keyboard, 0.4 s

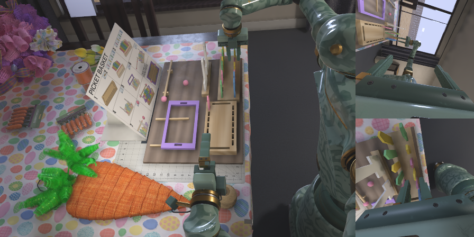R 81 875 1071, 1 100 0, 99 -1 -12, 24. L -37 707 502, 12 0 99, -1 -100 0, 110. Base. Camera 1011, -12 74 66, 99 16 0

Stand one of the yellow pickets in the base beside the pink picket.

R> f9
